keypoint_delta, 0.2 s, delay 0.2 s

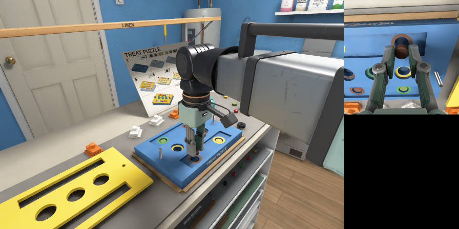R 48 314 406, 0 100 0, -71 0 -70, 21. Camera 387, -2 46 89, 100 4 0

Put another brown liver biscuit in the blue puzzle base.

R500522500497500497503500503
